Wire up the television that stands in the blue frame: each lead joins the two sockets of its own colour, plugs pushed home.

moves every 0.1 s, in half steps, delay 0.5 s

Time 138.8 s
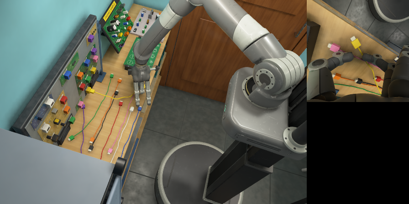C556 R510784462501600495523495403023t500476658i530620661m500522660r470620661e558629460

R501512497504498501500
R500516500i500505496
R499514498i500503497
Rr500502498
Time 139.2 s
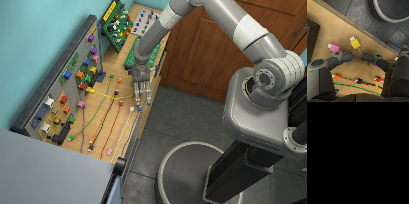C556 R510784462501600495523495403025t500475658i530619662m500523660r470618663e558629460

R502510499i500505496
Ri500503497r500502498
Rt500499502
Rt500498502i500505496
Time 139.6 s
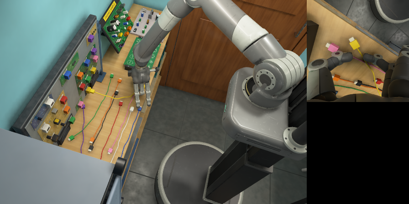C556 R510785462501600497524497403025t500475657i530620661m500523660r470625657e556630458

R503496497t500498503i500503497
R503480497
R504460499502498499500i500505496r500498501
R506446498503492501500t500500499i500505496
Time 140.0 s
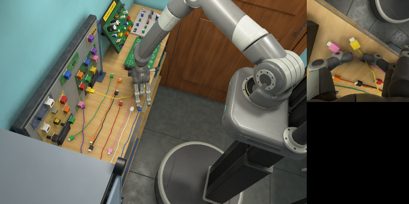C556 R509786462500600497524497403024t500476656i530620661m500523660r470626655e557630459

R512450493503482501500t500501499r500499500
R519458493504472501500i500504496r500504496
R519470499503460501500i500502498r500505496
R518484508500454500500
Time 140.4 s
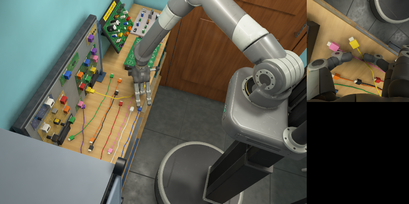C556 R510783462501600497524497403026t500474659i530618663m500523660r470626655e557628458

R514496514497454497500
R508504516494460496500r500501499
R505512513497472497500
R502518506499484498500
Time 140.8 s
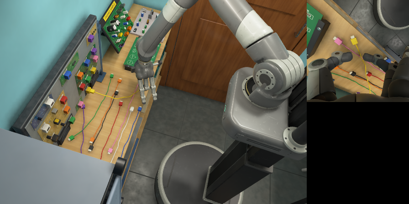C556 R512773461500600500537500407025t500474658i530623658m500523660r470620661e559617457

R501514502
R500506500500498500500
hold
hold
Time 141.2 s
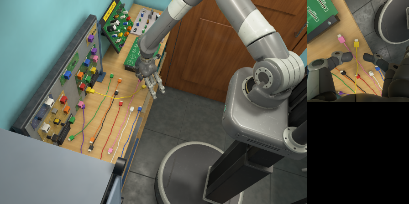C556 R515771463501600498566498425025t500475658i530625657m500523660r470625657e566618462

R500512500
R500528500
R500536500
R500538500
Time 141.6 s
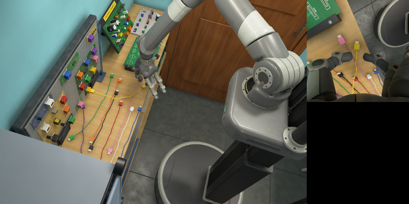C556 R516774464502600498572497431025t500475658i530625657m500523660r470625657e567621464

R500534500
R500528500
R498520501
R499516498
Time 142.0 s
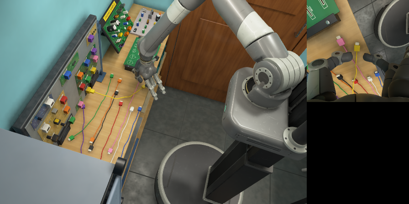C556 R516778464502600498572497431025t500475658i530625657m500523660r470625657e566624464

hold
R502506499
hold
hold
